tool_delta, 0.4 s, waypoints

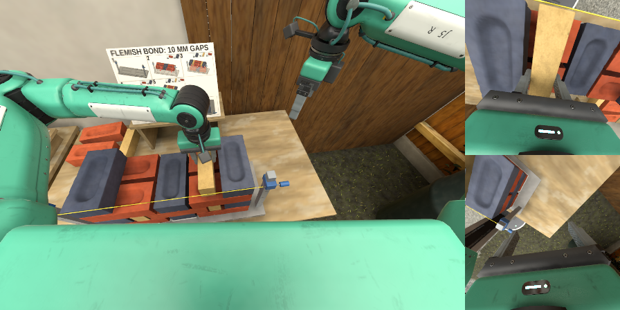R 193 275 360, -1 100 0, 57 0 82, 105. L -90 430 272, -1 100 0, -99 -1 -14, 46. Base. Head -1 56. Camera 737, 0 83 56, 100 0 0

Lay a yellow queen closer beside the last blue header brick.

R499500500 L504494530500501500515 B500500500
